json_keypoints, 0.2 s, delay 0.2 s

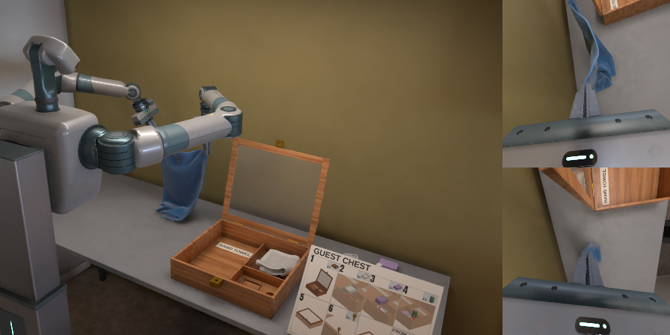R 729 -183 360, -1 1 -100, -93 35 1, 3. L 744 74 357, 22 -39 -89, -96 8 -27, 2. Base. Camera -888 -1053 1064, 86 35 -39, 40 -92 6
{"right": {"points": [730.1, -184.2, 479.9, 739.6, -187.3, 359.7, 717.8, -179.0, 360.0]}, "left": {"points": [717.4, 121.4, 464.4, 733.5, 75.2, 354.3, 755.1, 73.5, 360.4]}, "base": [0.0, 0.0, 0.000]}

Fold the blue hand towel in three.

{"right": {"points": [730.4, -188.7, 596.0, 739.5, -190.1, 475.9, 719.7, -187.3, 476.0]}, "left": {"points": [747.4, 133.8, 584.9, 740.0, 85.2, 474.9, 759.9, 83.6, 476.1]}, "base": [0.0, -0.1, 0.000]}
